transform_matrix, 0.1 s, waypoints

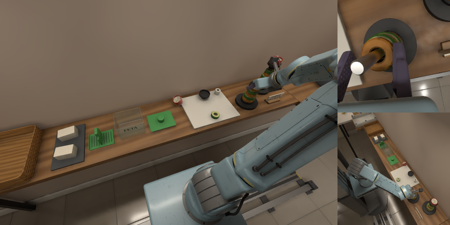R 382 -423 113, 57 -6 -82, -9 -100 1, 51. Base. Camera 12 160 574, 60 -20 -78, -32 -95 0
matrix: 0.813 -0.088 0.575 0.382 -0.069 -0.996 -0.056 -0.423 0.578 0.006 -0.816 0.113; gripper: 0.051
base: 0.000 0.000 0.000

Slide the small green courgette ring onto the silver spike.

matrix: 0.814 -0.096 0.573 0.381 -0.076 -0.995 -0.059 -0.426 0.576 0.005 -0.817 0.123
